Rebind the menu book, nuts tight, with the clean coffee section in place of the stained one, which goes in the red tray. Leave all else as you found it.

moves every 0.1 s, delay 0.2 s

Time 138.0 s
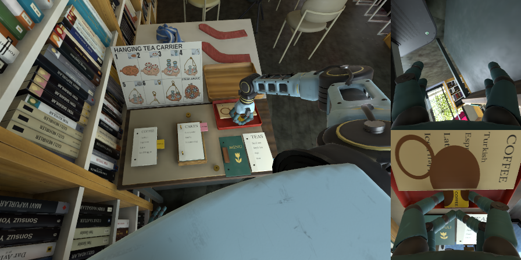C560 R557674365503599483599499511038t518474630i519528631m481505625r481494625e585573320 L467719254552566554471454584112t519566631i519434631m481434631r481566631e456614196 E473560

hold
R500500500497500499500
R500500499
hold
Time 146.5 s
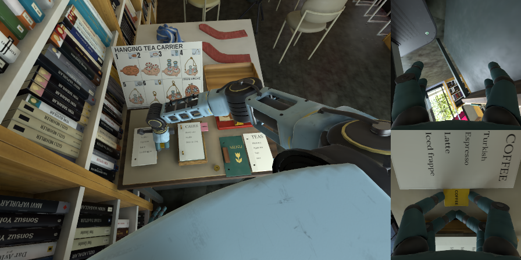C560 R465675335492600499490500600038t518474630i519528631m481505625r481494625e536583322 L468719255552566554470454584112t519566631i519434631m481434631r481566631e457614197 E473560

R504468500499500515500
R508464500499500514500
R516468501499500511500
R529477502499500507500e542486505
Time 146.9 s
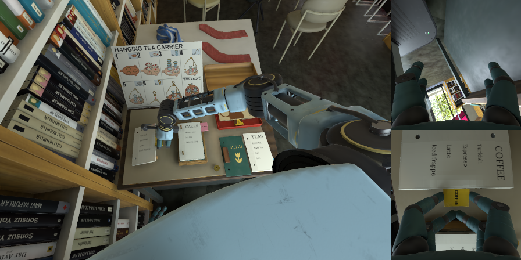C560 R466666335471596498491500600038t518474630i519528631m481505625r481494625e552581326 L468719254552566554470454584112t519566631i519434631m481434631r481566631e456614197 E473560

R543488504499500504500e546486501
R556496505e550486497
R565501505e555486491
R569503506e554484488
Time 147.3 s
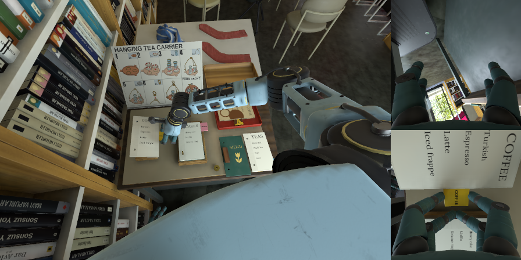C560 R475659336463593497491499600038t518474630i519528631m481505625r481494625e567576327 L468719255552566554470454584112t519566631i519434631m481434631r481566631e457614196 E473560

R570503506
R568502506
R562502504
R551502503
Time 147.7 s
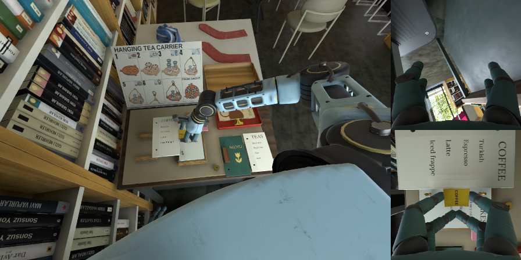C560 R495660338463593497491499600038t518474630i519528631m481505625r481494625e580572324 L468719255552566554470454584112t519566631i519434631m481434631r481566631e456614196 E473560

R539503503
R526505502
R514507501
R506507500
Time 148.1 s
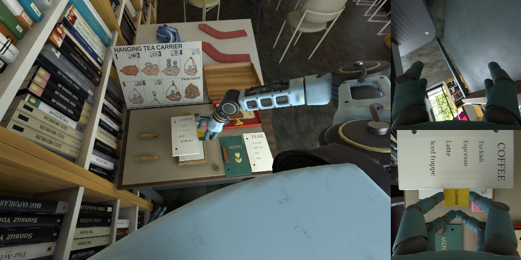C560 R513660340463593497490500600038t518474630i519528631m481505625r481494625e592567318 L467719255552566554471454584112t519566631i519434631m481434631r481566631e456614197 E473560

R501504499
hold
hold
hold
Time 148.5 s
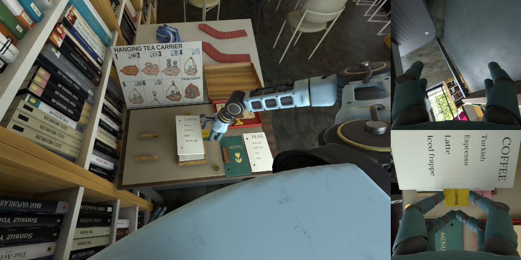C560 R517663340463593496490500600038t518474630i519528631m481505625r481494625e594567317 L468719255552566554471454584112t519566631i519434631m481434631r481566631e456614196 E473560

hold
hold
R499499498
hold
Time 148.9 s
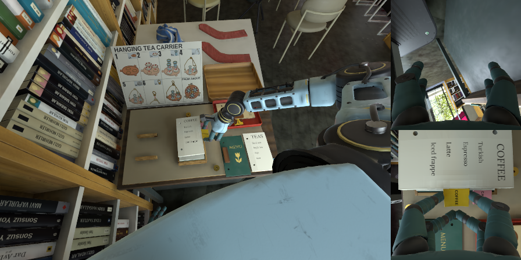C560 R517663340463593496490500600038t518474630i519528631m481505625r481494625e594567317 L468719255552566554471454584112t519566631i519434631m481434631r481566631e456614196 E473560

hold
hold
R501499498500500495500
R502499497501500491500
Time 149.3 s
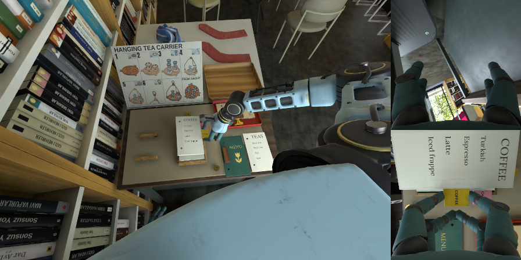C560 R517663340463593497491500600038t518474630i519528631m481505625r481494625e594567317 L468719255552566554471454584112t519566631i519434631m481434631r481566631e456614196 E473560

R502501498
R501503498501500495500
R500505499
R500506499
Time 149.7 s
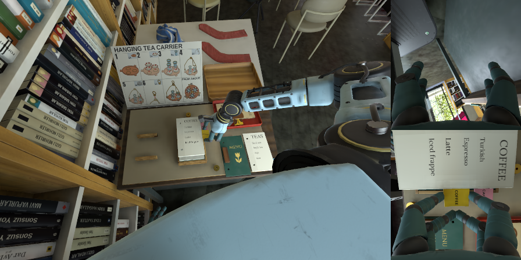C560 R517663340470595497490500600038t518474630i519528631m481505625r481494625e593567318 L468719255552566554471454584112t519566631i519434631m481434631r481566631e456614196 E473560

R501507499
R501507499
R500506500
R498506500
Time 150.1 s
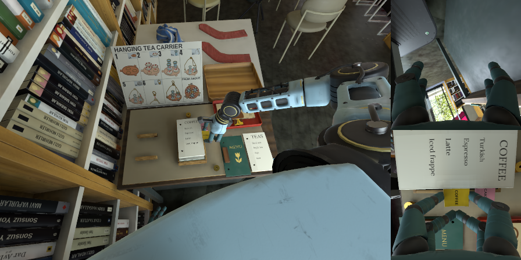C560 R518665340471596497491500600038t518474630i519528631m481505625r481494625e592569318 L468719255552566554471454584112t519566631i519434631m481434631r481566631e456614196 E473560

R498506499
R498506498
R500506496
R501506496
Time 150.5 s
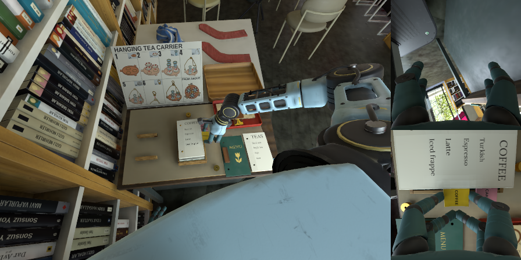C560 R517667340471596497490500600038t518474630i519528631m481505625r481494625e591570319 L468719255552566554471454584112t519566631i519434631m481434631r481566631e456614196 E473560

R502506498
R501506500
R500504501501500496500
R499502501501500492500
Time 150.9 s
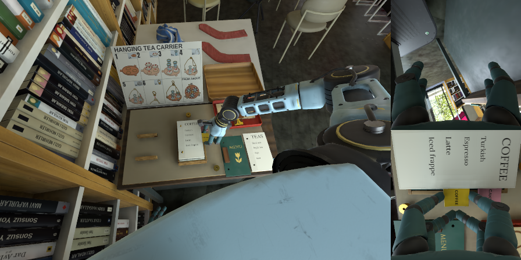C560 R518670339471596497491500600038t518474630i519528631m481505625r481494625e590571318 L468719255552566554471454584112t519566631i519434631m481434631r481566631e456614196 E473560

R498500500501500488500e484501510
R498498498501500486500
R498497497502500485500
R500496497502500485500
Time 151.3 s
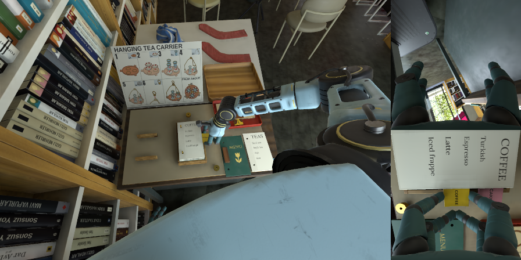C560 R518671340478597498491500600038t518474630i519528631m481505625r481494625e587572320 L467719255552566554471454584112t519566631i519434631m481434631r481566631e456614196 E473560

R500496498502500487500
R500497499501500489500
R499498500
hold
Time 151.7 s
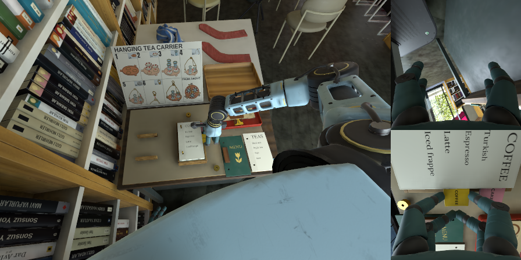C560 R518670340494600499491500600038t518474630i519528631m481505625r481494625e582572323 L468719255552566554471454584112t519566631i519434631m481434631r481566631e456614196 E473560

hold
hold
Rt500517495i501472490m500492496r500508496
Rt500506499i500490498m500497499r500503499
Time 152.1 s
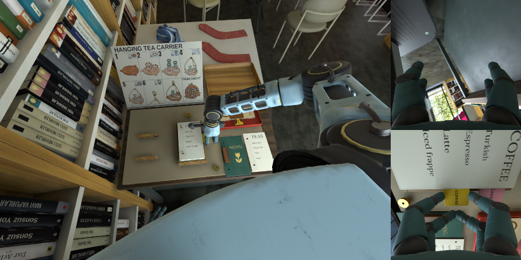C560 R518670340500600500491500600038t518474630i519528631m481505625r481494625e580573324 L468719255552566554470454584112t519566631i519434631m481434631r481566631e456614197 E473560

Rt500499500i500501500m500501500r500499500
Rt500497500i500503500m500503500r500497500
Rt500495500i500505500m500505500r500495500
Rt500489500i500511500m500521504r500480504
Ri500509500m500523505r500477505
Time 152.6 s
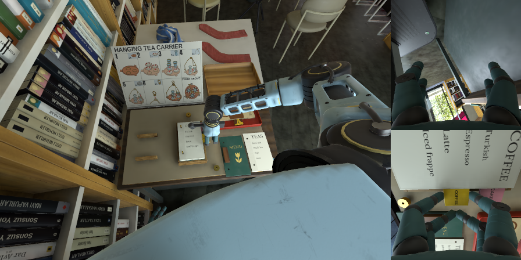C560 R518670340500600500491500600042t518472631i519530631m481507625r481492625e580573324 L468719255552566554470454584112t519566631i519434631m481434631r481566631e456614197 E473560

Rt500496500i500502500m500521505r500479505
Rt500501500m500513502r500487502
Rm500508501r500493501
Rr500496501
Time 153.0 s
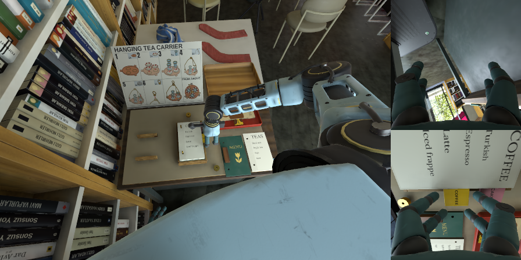C560 R518670340500600500491500600060t518462631i519539631m481527630r481472630e580573324 L468719255552566554471454584112t519566631i519434631m481434631r481566631e456614196 E473560

hold
R500498499
R500492499
R501484498
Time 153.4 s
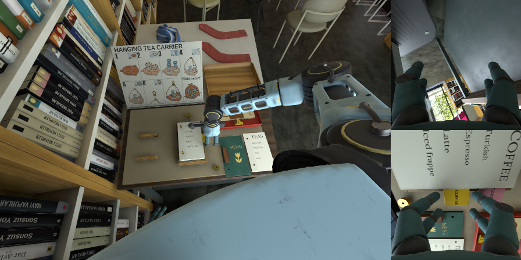C560 R518670340500600500491500600056t518464631i519536631m481535631r481465631e580573324 L468719255552566554470454584112t519566631i519434631m481434631r481566631e456614196 E473560

R505476497501500500500
R512474494502500500500
R527479490505500499500
R542486485507500499500
